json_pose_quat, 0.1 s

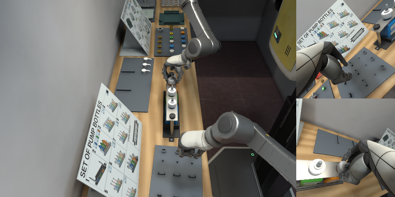R 502 -127 1004, 0 0 -100, 85 -52 0, 32, tips 14 26 134, 26 75 136, 7 73 135, -12 47 60. L 451 291 1013, 0 0 -100, -97 26 0, 12, tips 15 -31 134, 16 -71 136, 7 -47 80, -11 -44 71. Base. Camera 550 769 1760, 6 -71 -70, -100 -4 -4
{"right": {"position": [0.502, -0.127, 1.004], "rotation": [0.001, 0.872, 0.490, -0.002], "gripper": 0.032, "thumb": [0.014, 0.026, 0.134], "index": [0.026, 0.075, 0.136], "middle": [0.007, 0.073, 0.135], "ring": [-0.012, 0.047, 0.060]}, "left": {"position": [0.451, 0.291, 1.013], "rotation": [0.000, 0.608, -0.794, -0.002], "gripper": 0.012, "thumb": [0.015, -0.031, 0.134], "index": [0.016, -0.071, 0.136], "middle": [0.007, -0.047, 0.080], "ring": [-0.011, -0.044, 0.071]}, "base": [0.000, 0.000, 0.000]}

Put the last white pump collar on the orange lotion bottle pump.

{"right": {"position": [0.504, -0.126, 1.004], "rotation": [-0.003, 0.784, 0.621, -0.002], "gripper": 0.034, "thumb": [0.015, 0.024, 0.134], "index": [0.026, 0.077, 0.136], "middle": [0.007, 0.075, 0.135], "ring": [-0.011, 0.046, 0.060]}, "left": {"gripper": 0.011, "thumb": [0.015, -0.030, 0.134], "index": [0.016, -0.070, 0.135], "middle": [0.007, -0.047, 0.081]}}
